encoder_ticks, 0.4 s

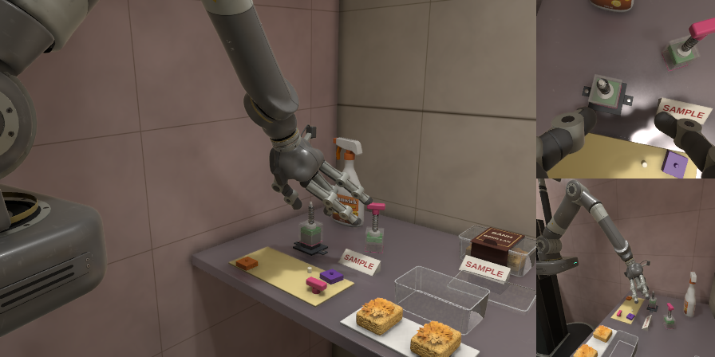R joints 3 39 -1 107 -17 6 105, 716 -51 131, 48 -6 -88, -8 -100 3, 60, tips 0 -42 176, 30 125 157, 0 41 178, -30 124 157. Torso joints 771. Camera -133 -489 454, 81 53 -26, 54 -84 -2
2081,2491,2037,3270,1852,2113,3241,60,0,-42,176,30,125,157,0,41,178,-30,124,157,771

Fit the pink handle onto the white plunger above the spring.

2212,2502,2128,3268,1789,2320,3155,61,0,-44,176,30,125,157,0,41,178,-30,124,157,772
